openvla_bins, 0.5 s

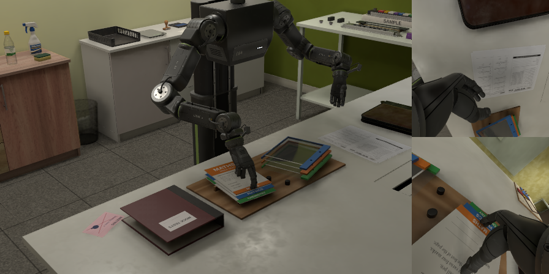R 134 143 1801, -2 88 48, 52 42 -74, 81, tips 13 -11 103, 20 89 104, 5 89 105, -8 34 56, -18 33 50. L 568 -153 2215, -24 58 -77, -8 -81 -58, 22, tips 13 -22 105, 18 -56 105, 3 -56 105, -10 -57 102, -23 -59 92. Base. Camera 920, -3 -91 -41

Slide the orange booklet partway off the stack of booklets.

129 99 112 128 128 128 255 128 128 128 128 128 128 128 130 129 128 128 128 128 128 128 128 128 128 128 128 128 68 128 128 128 128 128 128 128 128 128 128 128 128 128 128 128 128 128 128
